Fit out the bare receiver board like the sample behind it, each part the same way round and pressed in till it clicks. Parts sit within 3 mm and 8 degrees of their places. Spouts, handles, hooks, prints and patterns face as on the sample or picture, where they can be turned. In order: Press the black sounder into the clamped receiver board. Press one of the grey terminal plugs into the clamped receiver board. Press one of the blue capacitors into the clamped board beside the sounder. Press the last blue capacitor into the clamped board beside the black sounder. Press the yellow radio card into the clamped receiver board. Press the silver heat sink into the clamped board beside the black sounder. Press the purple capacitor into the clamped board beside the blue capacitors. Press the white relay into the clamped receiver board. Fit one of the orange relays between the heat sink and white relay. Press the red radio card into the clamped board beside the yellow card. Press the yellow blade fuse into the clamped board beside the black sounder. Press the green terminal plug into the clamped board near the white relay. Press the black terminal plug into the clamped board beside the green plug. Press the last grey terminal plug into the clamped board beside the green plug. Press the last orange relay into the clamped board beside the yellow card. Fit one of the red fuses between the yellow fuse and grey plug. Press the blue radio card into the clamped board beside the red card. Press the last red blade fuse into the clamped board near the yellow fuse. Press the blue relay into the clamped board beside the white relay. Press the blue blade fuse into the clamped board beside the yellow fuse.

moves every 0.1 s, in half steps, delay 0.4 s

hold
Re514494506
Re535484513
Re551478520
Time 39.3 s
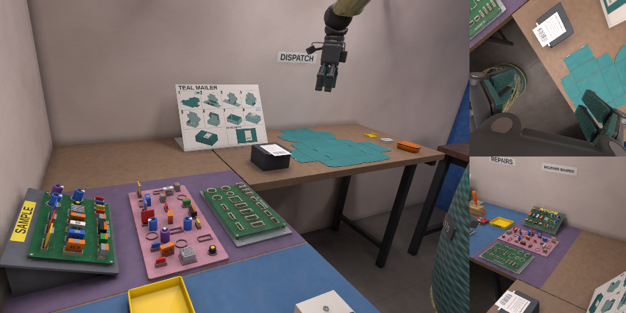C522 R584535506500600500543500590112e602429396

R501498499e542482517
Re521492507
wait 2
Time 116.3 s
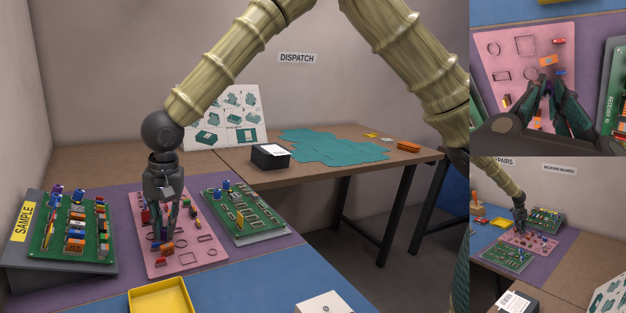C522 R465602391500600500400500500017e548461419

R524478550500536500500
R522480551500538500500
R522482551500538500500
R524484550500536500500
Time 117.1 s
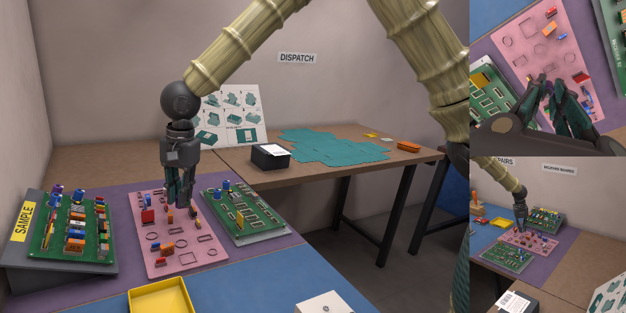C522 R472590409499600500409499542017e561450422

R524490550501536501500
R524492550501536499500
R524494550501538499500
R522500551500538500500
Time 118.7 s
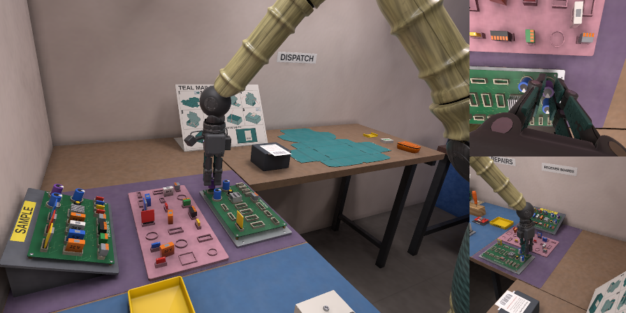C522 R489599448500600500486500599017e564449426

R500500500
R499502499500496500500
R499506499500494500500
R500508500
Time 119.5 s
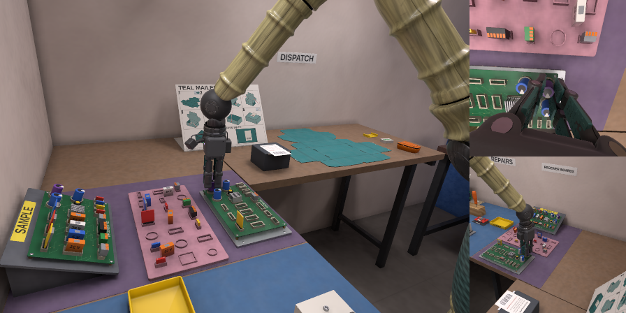C522 R489601448500600500483500599017e564449427

R500516500
R500520500
R500524500
R501528499
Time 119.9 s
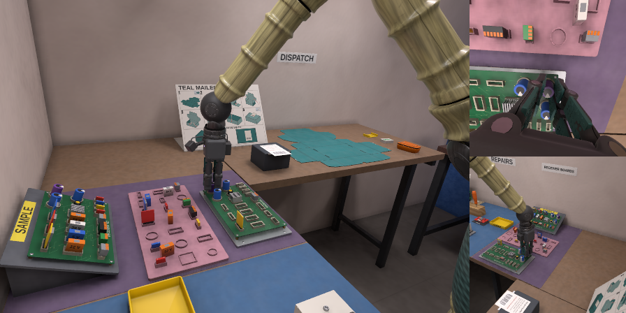C522 R489602448499600500483499599017e563450427

R501534499
R501538499
R496504501
R500504500
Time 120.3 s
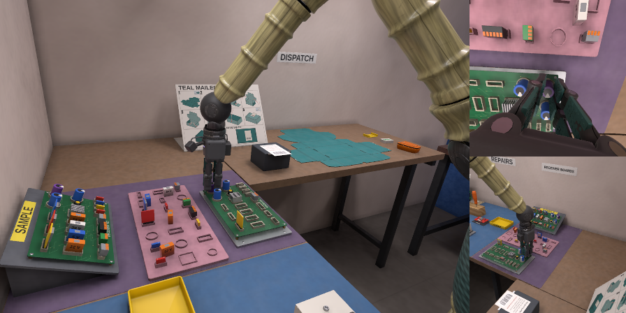C522 R489602448499600500483499599017e562451427

R500504500
hold
hold
hold
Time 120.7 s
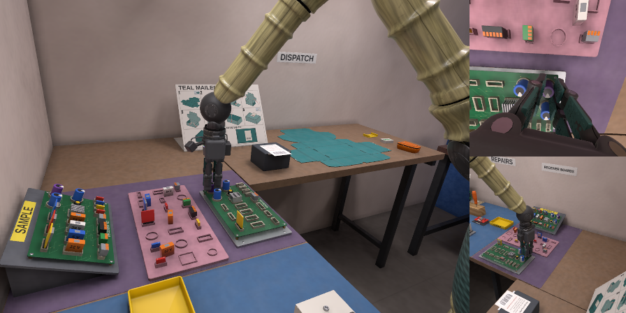C522 R489602448500600500483500599017e563450427

R500500500
hold
hold
hold
hold
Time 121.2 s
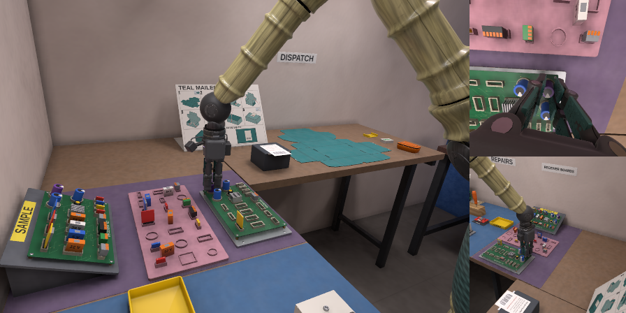C522 R489602448500600500483500599017e563450427

R500500500500500500510
R500500500500500500509
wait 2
R501494499
R501484499
R501478499
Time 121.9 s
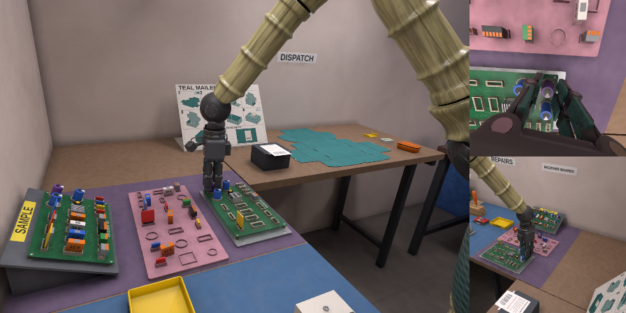C522 R489602448500600500483500599026e563450427

R500474497
R489476497500498500500
R467482498500492500500
R446490497500486500500
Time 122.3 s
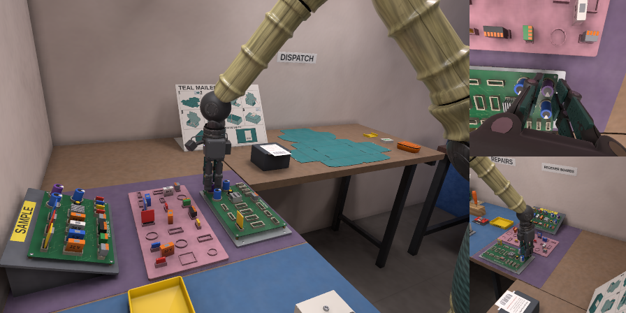C522 R489600448500600500483500599026e564449427

R432496494500482500500
R427500494500480500500
R427504494500480500500
R427508494500480500500
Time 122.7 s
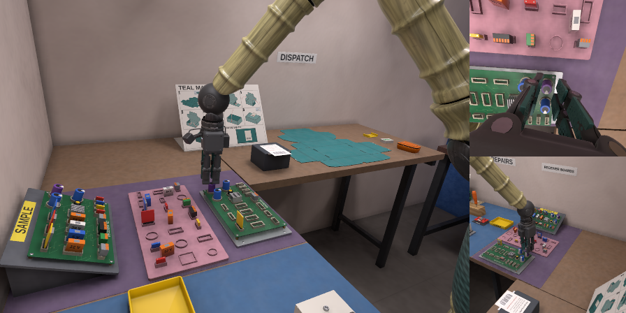C522 R485596447500600500479500598026e563450427

R427512494500480500500
R435512494501482501500
R453512495500486503500
R475508497
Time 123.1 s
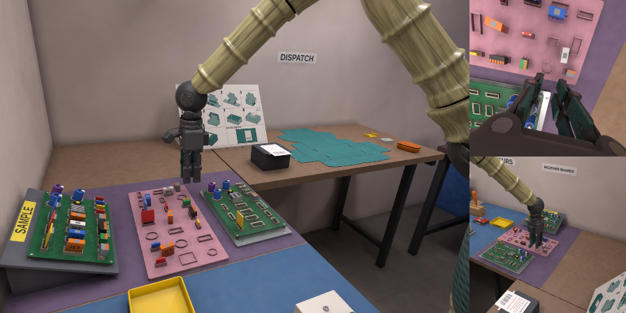C522 R469596446500600500465500594026e555458429

R490502498
hold
hold
hold
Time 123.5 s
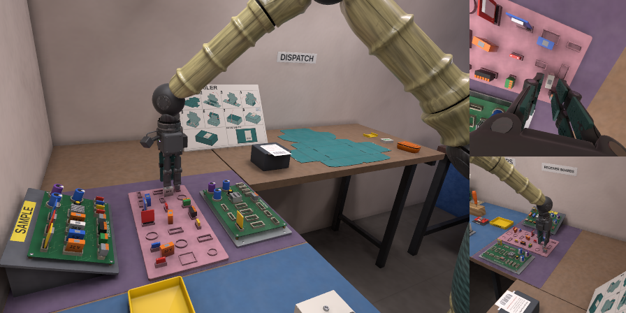C522 R457599445500600500454500589026e549465430

R501510499500498500500
R501522496
R501528496
R499526499
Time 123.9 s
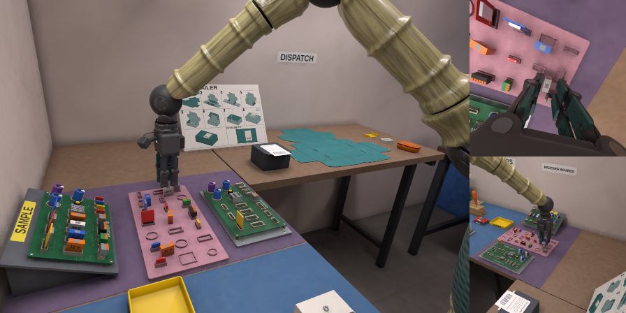C522 R456599445500600500454500589026e549465430

R500520500
R500514500
R501508499
hold
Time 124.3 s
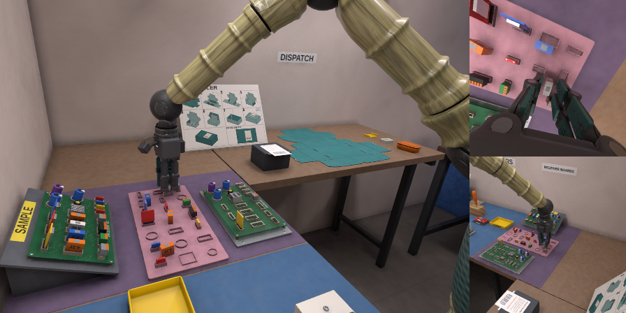C522 R456604445500600500453500588026e547468430

hold
hold
R500498500501500499474
hold
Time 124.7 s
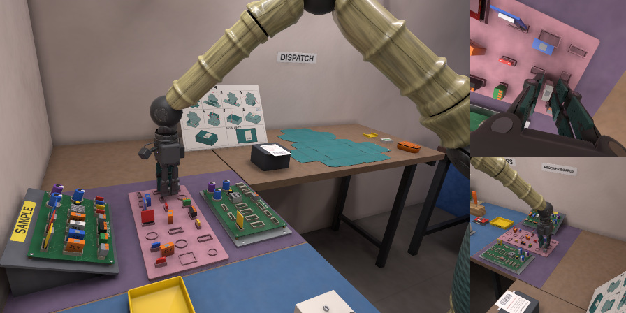C522 R456607445500600500453500588026e546469430

hold
hold
R501496499
R501488499
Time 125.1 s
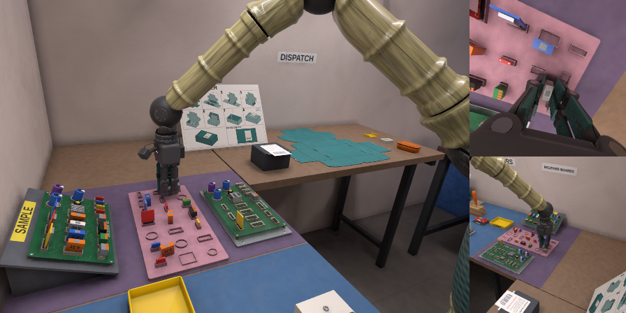C522 R456607445500600500453500588012e545469430

R501480499
R501474499
R511472494
R528470486500502500500
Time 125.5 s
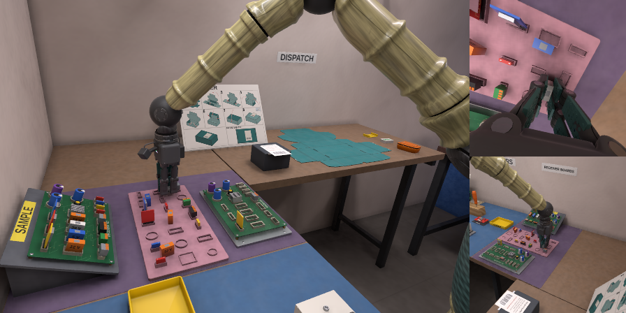C522 R456606445500600500453500588012e546468430

R553470477
R575470465500504500500
R592472460
R597474459500504500500
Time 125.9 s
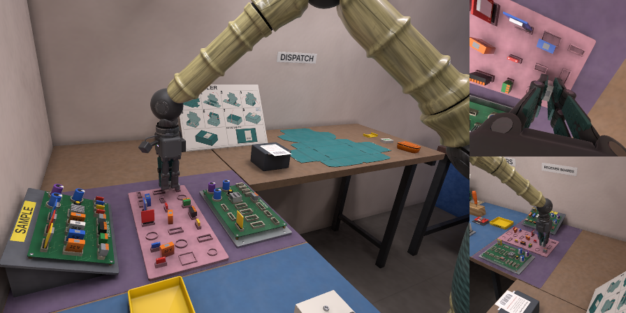C522 R460599443500600500454500589012e550463429

R597480459
R597488459500504497500
R598498457
R597506456500504497500
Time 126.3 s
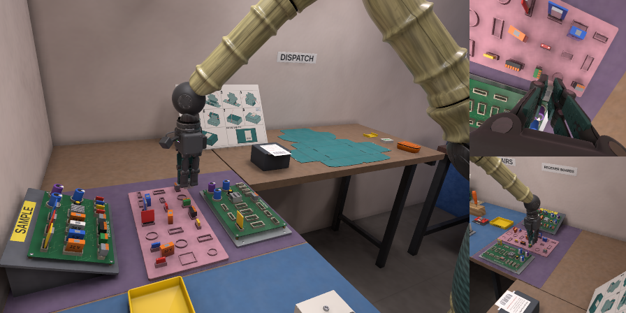C522 R477594436499600500456499590012e562450424

R591516459499504499500
R584526463499504499500
R570530471
R547528479
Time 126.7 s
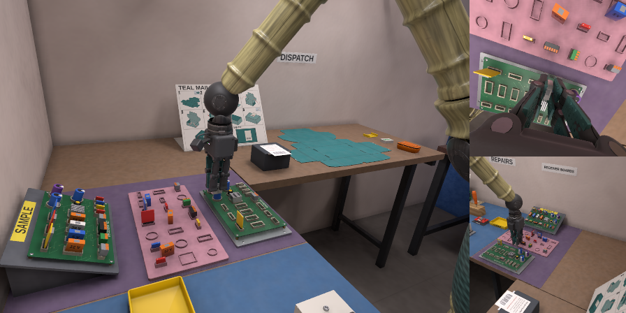C522 R498593426500600501459499591012e573440418

R524520488
hold
R500502500
hold
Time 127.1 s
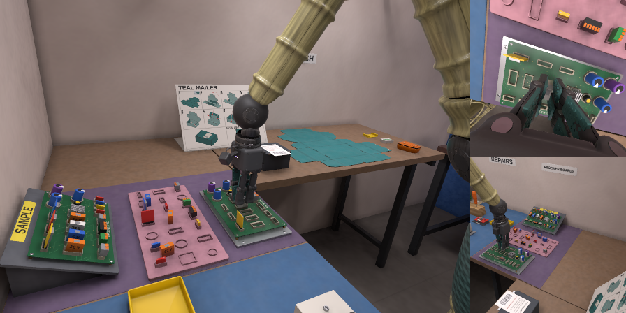C522 R514600420500600500460500592012e575438414

hold
hold
R499504499
R499506499
R499510499
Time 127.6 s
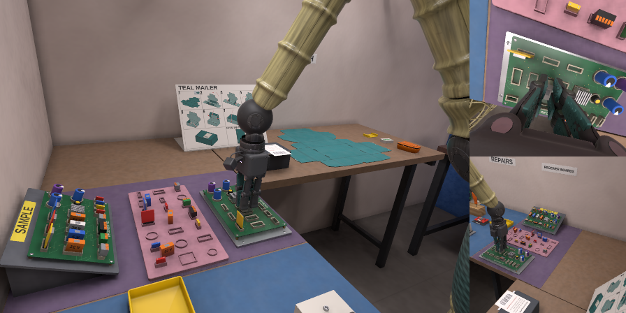C522 R514600420500600500460500592012e575438414

R499514499
R499516499
R499520499
R499526499
R499528499
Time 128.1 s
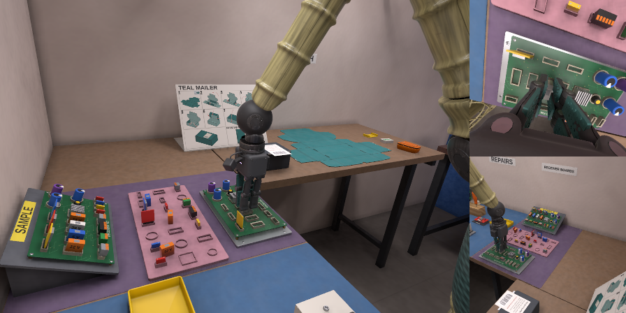C522 R514601420500600501460500592012e574439414

R499532499
R497532500
R497502500
hold
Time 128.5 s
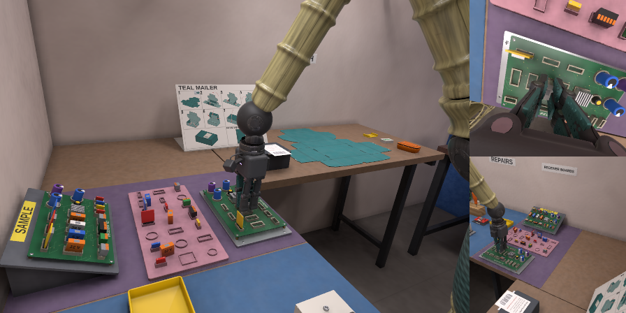C522 R514602420500600501460499592012e573439413

hold
hold
hold
hold
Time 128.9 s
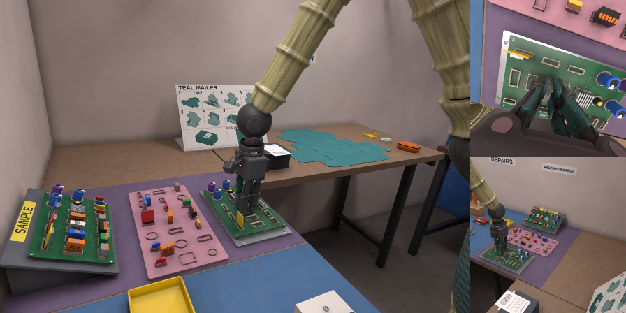C522 R514602420501600500460500592012e573439414

R500500500500500500500
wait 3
R500500500500500500510
R500500500500500500508
hold
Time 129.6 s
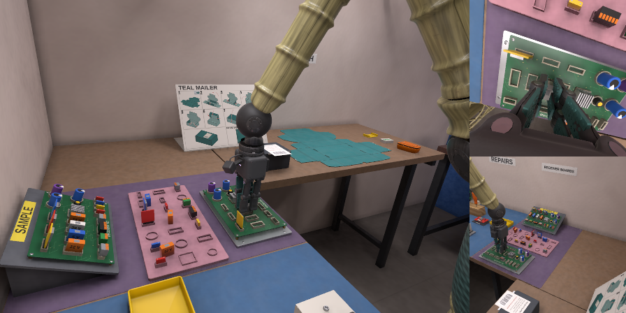C522 R514602420501600500460500592012e573439414

hold
hold
R499492499
R497482497501502501500
R497464494
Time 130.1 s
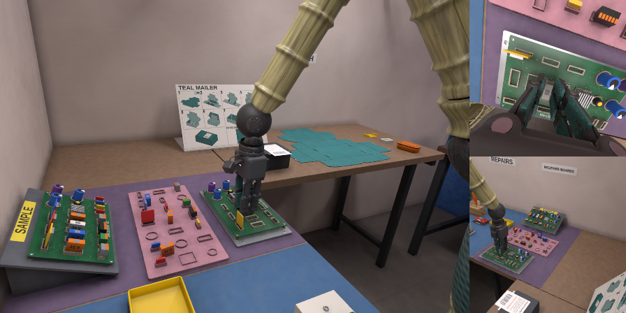C522 R514603420501600500460500592020e573439414

R492450489500498500500
R472452474500496500500
R452466457500494500500
R434484441500492500500
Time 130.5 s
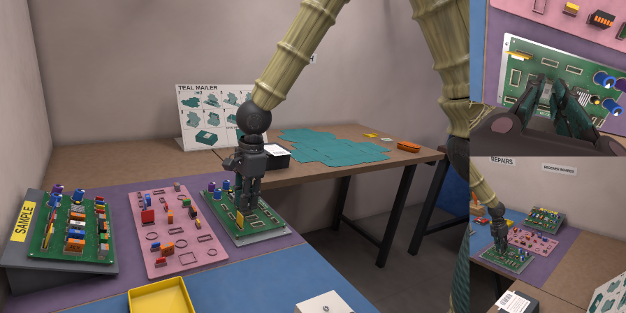C522 R513599419500600501461499592020e576437413

R424498434500490500500
R422508431500490500500
R420514430500490500500
R420518430499490501500
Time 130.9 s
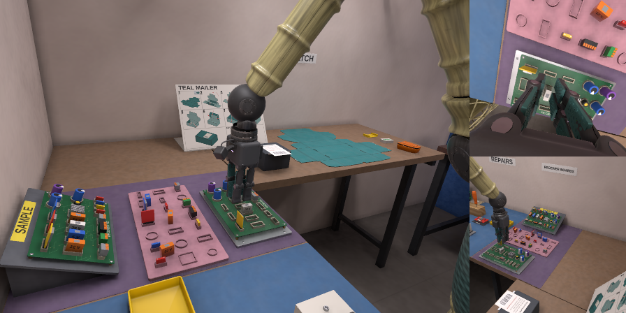C522 R504591411500600501457499590020e576436408

R422520431499490501500
R426522436499492501500
R434522441499492501500
R451520456499494501500
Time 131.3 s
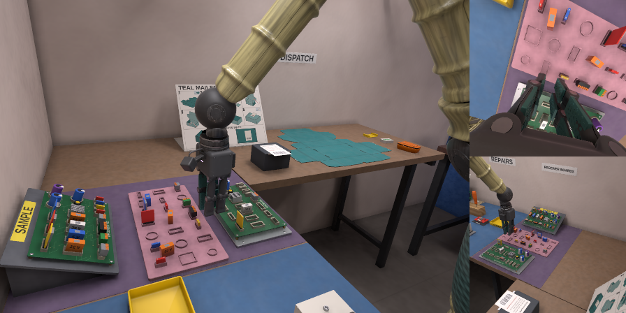C522 R486593396500600501450499587020e565444400

R469516474499496501500
R486508489
hold
R501500499
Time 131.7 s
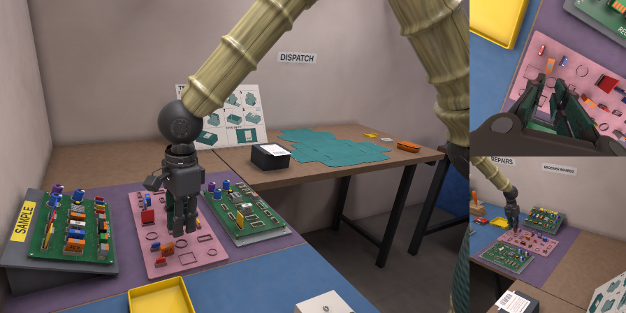C522 R472598384500600500445500584020e554452394

hold
R500500500500500500497
R501504499
R503510497
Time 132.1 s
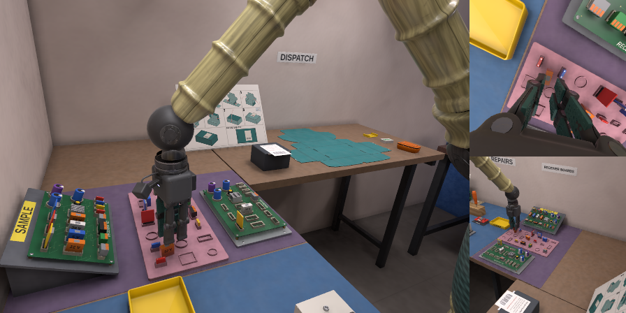C522 R470599382500600500445500583020e553453393

R504512496
R503514497
R501518499
R500524500
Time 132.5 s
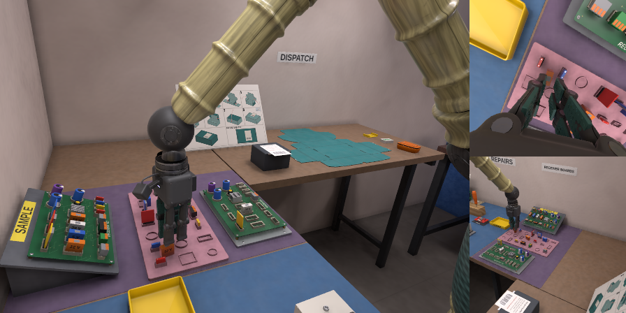C522 R471600382500600500445500583017e552454393

R497522500
R500516500
R500508500
hold
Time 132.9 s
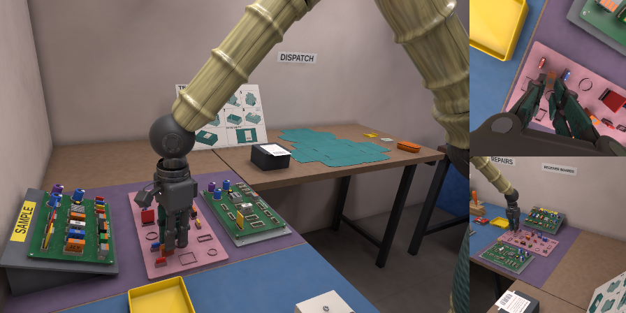C522 R471605381500600500445500583017e550456393

hold
R501498499501500501483
hold
hold
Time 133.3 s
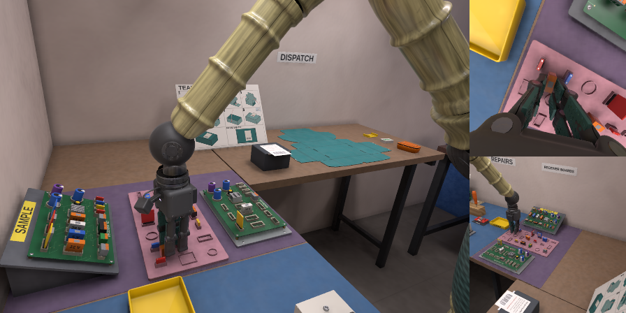C522 R471607381500600500445500583017e549457393

hold
hold
R500490500
R500478500
R501470501
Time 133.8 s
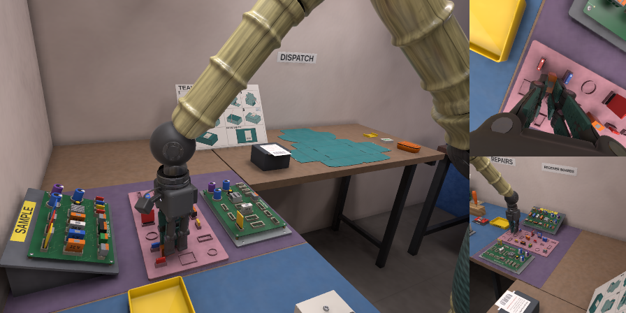C522 R471607381499600501445499583011e549457392

R506470506
R517472517500502497500
R531474531500504497500
R546476547500506500500
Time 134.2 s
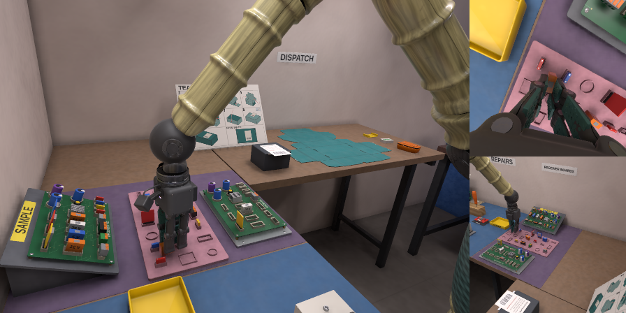C522 R471604381499600501445499583011e551455392

R557476561500506500500
R566478570500508500500
R569482573500508500500
R570486577501508499500
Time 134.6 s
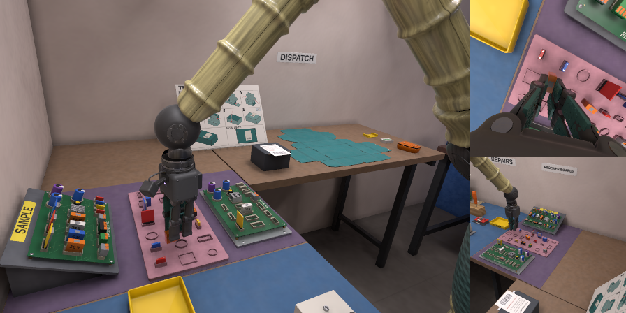C522 R476598386500600500446500584011e558449396

R571488576501508499500
R570494574501508499500
R568500576501508499500
R564506571501508499500
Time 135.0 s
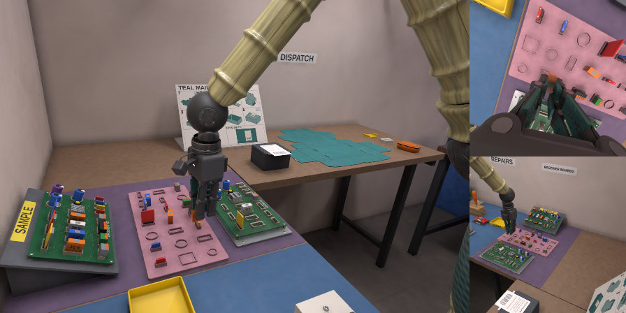C522 R490594402499600500451500587011e568441406

R559508563501508499500
R546510550501506499500
R532512536500504500500
R517518520
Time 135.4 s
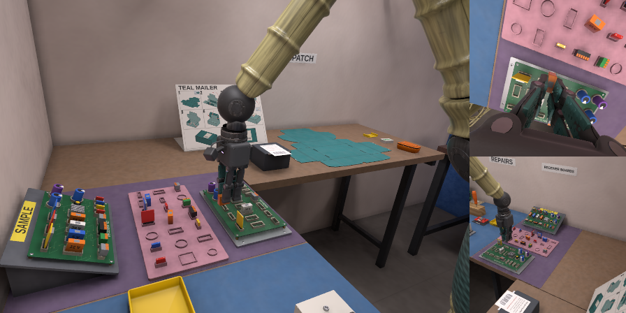C522 R505593418500600500457500590011e577437415

R508520509
R503522503
R501522499
R499514499
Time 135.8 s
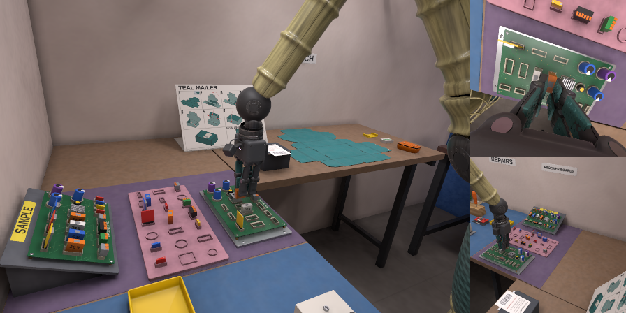C522 R514595428500600500460500592011e580437421

R499506499
hold
hold
hold
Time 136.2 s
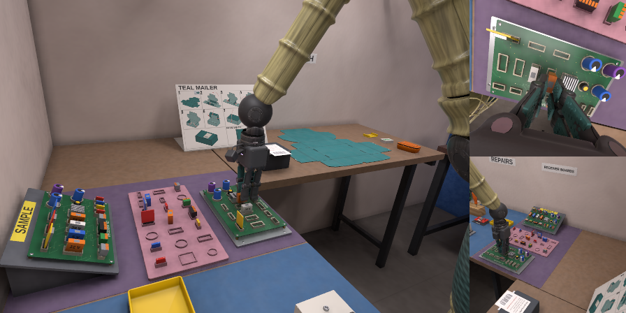C522 R515600429500600500460500592011e577439421

R500500500
R500504500500502500500
R501508499
R501510499
R500510500
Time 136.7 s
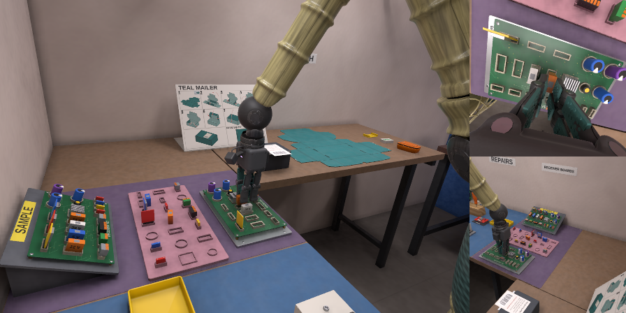C522 R515600429500600500460500592011e576439421

R500512500
R500516500
R500518500
R500522500
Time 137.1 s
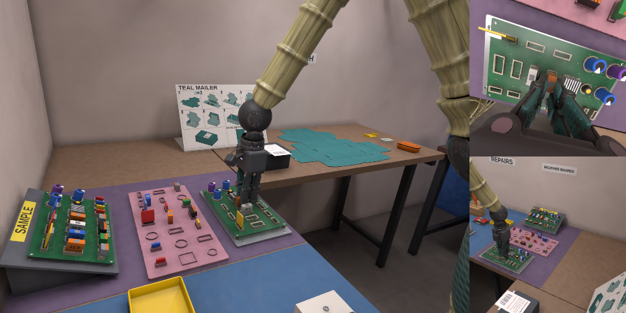C522 R515602429499600500461499592011e575440421

R500526500
R500530500
R500534500
R500538500
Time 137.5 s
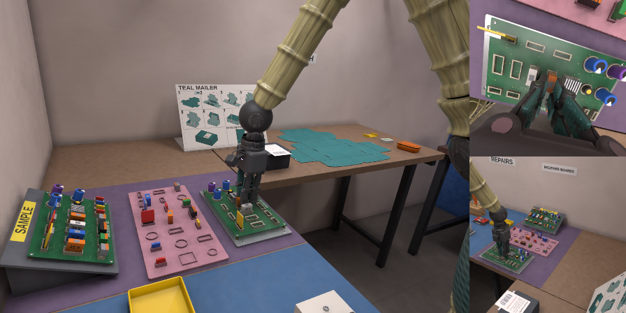C522 R515603429498600500461499592011e575440422

R497502500500500500500
R499496501500500497500
hold
hold
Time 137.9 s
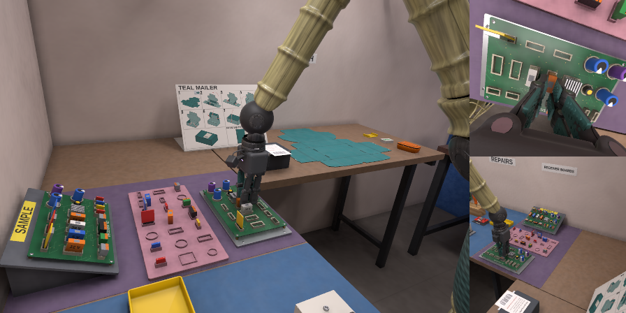C522 R515604429498600500461499592011e574441422

hold
hold
R500500500500500500500
hold
